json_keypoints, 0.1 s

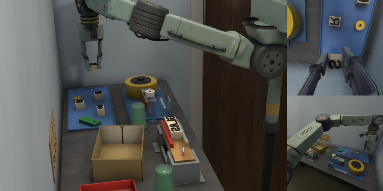R 682 -384 114, 0 0 -100, 100 0 0, 29. Base. Camera 881 1225 649, -21 -90 -38, -97 24 -4
{"arm": {"points": [681.9, -384.2, 234.2, 657.5, -384.1, 114.2, 706.4, -384.2, 114.2]}, "base": [0.0, 0.0, 0.000]}

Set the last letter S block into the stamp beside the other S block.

{"arm": {"points": [675.1, -355.7, 264.2, 655.2, -355.4, 144.2, 694.5, -355.8, 144.1]}, "base": [-0.1, 0.3, 0.000]}
